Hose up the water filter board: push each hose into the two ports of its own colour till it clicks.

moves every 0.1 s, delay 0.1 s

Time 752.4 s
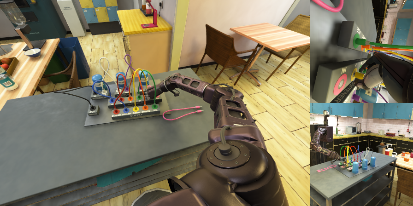C549 R493633380448565555429504429012t512522604i513557605m506536558r491535552l481533548e564582321 E464549

R500487501494500497500m500500502r500500502l501500501
R500487501494500497500l501500501
R500492500496500498500m500500502r500500502
R500496499l500500501
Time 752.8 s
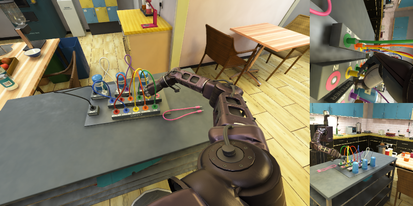C549 R493628381451572549429501429011t512522604i513557605m506536561r491535554l482534549e562579323 E464549

Rm500500502
Rt500505500i500496500r500499501l500499501
hold
Ri500496500
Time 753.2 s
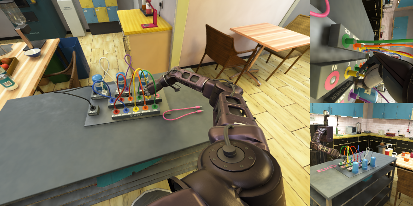C549 R493628381451572549429500429009t512524605i513555605m506536562r491534555l482533550e562579323 E464549

Rt500505500i500496500
Ri500496500
Rt500504500i500496500
Rt500505500i500501500
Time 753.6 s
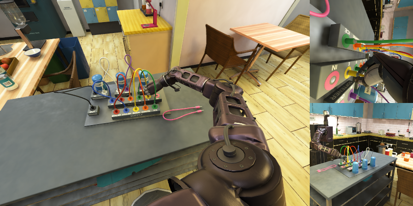C549 R493628381451572549429500429001t512530605i513551605m506536563r491534555l482533550e562579323 E464549

Rt500505500i500501500
Rt500505500
Rt501503499i501496499
Rt502510496i502488497m500500498r500500498l501501498
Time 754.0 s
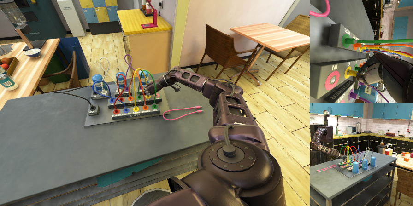C549 R493628381451572549429500429000t512534605i513552606m506536563r491534555l482533550e562579323 E464549

Rt502511496i502487496m500500497
Rr500500497
R500503499t501511496m500500497l501500498
R501505499t501512496i502488496m500500497r500500498
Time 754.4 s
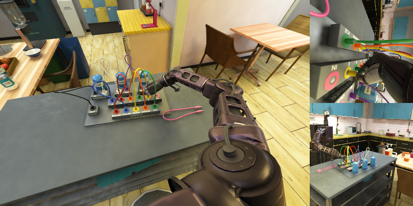C549 R493628381451572549429500429000t512534605i513550605m506536560r491534553l482533548e562579323 E464549

R501508499t501513495i502487495r500500498l500500498
R501510500t503515494i503484494m500500497r500500498l500500498
R501512500t504517493i503482493r500500498
R502513500t505518492i504480492m500500497r500500498l500500498
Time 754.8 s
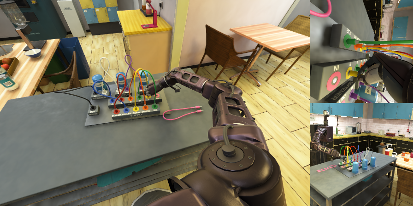C548 R493629382450571550429500429000t510535604i513551605m506536557r491533551l482533546e562580323 E464549

R503512500t505520491i504478490r500501498
Rt506521491i504477490m500500498r500501498l500501498
R500508499m500501498
R499508498t506520491r500501499
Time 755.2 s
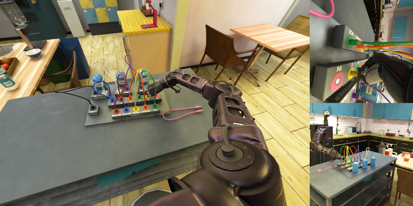C549 R494630381450571550429500429000t509535604i514551606m506537554r492534548l482534544e562580323 E464549

R498509499t505515494i502483493
R497509500t505509497i501489497m500500501r500501500l500500501
R498509502t504506498i501491498m500500503r500500502
R500508503m499499504l501499502
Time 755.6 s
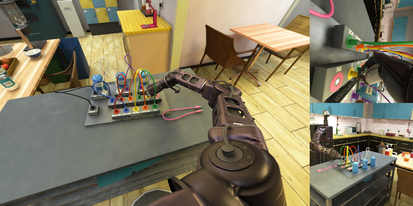C548 R493631382450571550429500429000t509534604i513551606m506537553r492535548l482534544e562580323 E464549

R500508501
R500508500t504507498i502490497m500500502r500500502l501499502
Rm500500502
Rt504508498
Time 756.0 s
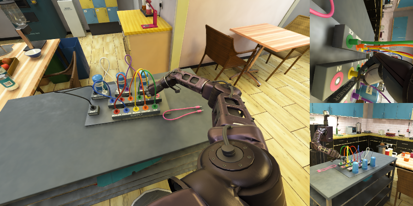C548 R494630382450571550429500429000t509534604i513551606m505537558r492535551l482533546e562580323 E464549

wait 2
R499501499
R498496499
R498496499
Rt503510497i501489497
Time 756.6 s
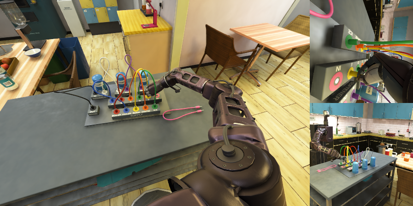C549 R494630381451572549429500429000t511534605i513551606m505537558r492535551l482533546e562579322 E464549

Rt502511496i501488496
Rt502512495i501487495m500500499l500501500
R500498499t502514495i502486495r500500499l500501499
Rt503515494i503485494m500500498
R500497499t503516494i503484494r500500498
R500496499t503517493i503483493l500500499
